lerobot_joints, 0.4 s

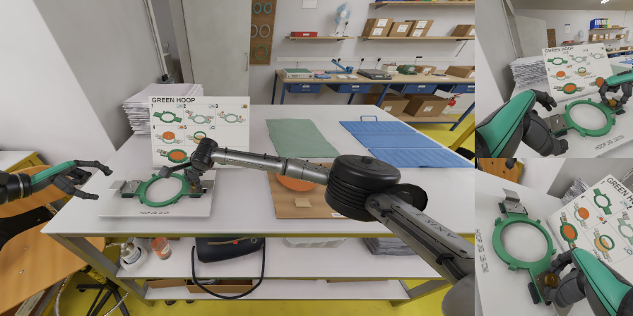R joints 74 5 -88 75 50 -58 44, 507 153 45, 0 0 -100, 82 57 0, 28, tips 15 25 125, 24 68 126, 6 69 126, -10 40 66, -22 39 59. L joints 70 101 -91 102 157 -28 -41, 436 412 122, 22 -57 -79, -97 0 -26, 66, tips 15 -6 124, 24 -87 125, 6 -87 126, -10 -41 66, -21 -39 60. Torso joints 423. Base. Head 0 38. Camera 89 0 495, 78 0 -62, 0 -100 0
{"right_j1.pos": 74.4, "right_j2.pos": 5.0, "right_j3.pos": -88.2, "right_j4.pos": 75.2, "right_j5.pos": 50.0, "right_j6.pos": -57.6, "right_j7.pos": 43.9, "right_grip.pos": 29, "right_thumb_x.pos": 15.0, "right_thumb_y.pos": 25.3, "right_thumb_z.pos": 124.6, "right_index_x.pos": 23.5, "right_index_y.pos": 67.9, "right_index_z.pos": 125.8, "right_middle_x.pos": 6.4, "right_middle_y.pos": 68.5, "right_middle_z.pos": 125.8, "right_ring_x.pos": -9.7, "right_ring_y.pos": 40.3, "right_ring_z.pos": 65.8, "right_little_x.pos": -21.6, "right_little_y.pos": 39.0, "right_little_z.pos": 59.2, "left_j1.pos": 70.3, "left_j2.pos": 100.7, "left_j3.pos": -90.6, "left_j4.pos": 102.1, "left_j5.pos": 157.2, "left_j6.pos": -27.8, "left_j7.pos": -41.4, "left_grip.pos": 69, "left_thumb_x.pos": 15.1, "left_thumb_y.pos": -6.3, "left_thumb_z.pos": 124.4, "left_index_x.pos": 24.2, "left_index_y.pos": -87.2, "left_index_z.pos": 125.3, "left_middle_x.pos": 6.5, "left_middle_y.pos": -87.1, "left_middle_z.pos": 125.7, "left_ring_x.pos": -10.1, "left_ring_y.pos": -40.5, "left_ring_z.pos": 66.0, "left_little_x.pos": -21.5, "left_little_y.pos": -38.8, "left_little_z.pos": 59.7, "t1.pos": 423.0, "forward.pos": 0.0, "left.pos": 0.0, "turn_left.pos": 0.0, "pan.pos": -0.1, "tilt.pos": 38.0}

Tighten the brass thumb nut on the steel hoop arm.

{"right_j1.pos": 74.3, "right_j2.pos": 5.0, "right_j3.pos": -88.2, "right_j4.pos": 75.2, "right_j5.pos": 50.0, "right_j6.pos": -57.5, "right_j7.pos": 43.9, "right_grip.pos": 6, "right_thumb_x.pos": 16.8, "right_thumb_y.pos": 47.0, "right_thumb_z.pos": 118.4, "right_index_x.pos": 22.6, "right_index_y.pos": 54.2, "right_index_z.pos": 122.6, "right_middle_x.pos": 6.1, "right_middle_y.pos": 56.0, "right_middle_z.pos": 122.2, "right_ring_x.pos": -9.7, "right_ring_y.pos": 40.3, "right_ring_z.pos": 63.8, "right_little_x.pos": -21.0, "right_little_y.pos": 39.0, "right_little_z.pos": 58.2, "left_j1.pos": 70.3, "left_j2.pos": 100.7, "left_j3.pos": -90.6, "left_j4.pos": 102.2, "left_j5.pos": 157.2, "left_j6.pos": -27.8, "left_j7.pos": -41.4, "left_grip.pos": 69, "left_thumb_x.pos": 15.2, "left_thumb_y.pos": -5.8, "left_thumb_z.pos": 124.4, "left_index_x.pos": 24.2, "left_index_y.pos": -87.9, "left_index_z.pos": 125.3, "left_middle_x.pos": 6.5, "left_middle_y.pos": -86.9, "left_middle_z.pos": 125.7, "left_ring_x.pos": -10.1, "left_ring_y.pos": -40.5, "left_ring_z.pos": 65.4, "left_little_x.pos": -21.2, "left_little_y.pos": -38.7, "left_little_z.pos": 59.7, "t1.pos": 423.0, "forward.pos": 0.0, "left.pos": 0.0, "turn_left.pos": 0.0, "pan.pos": 0.0, "tilt.pos": 38.0}
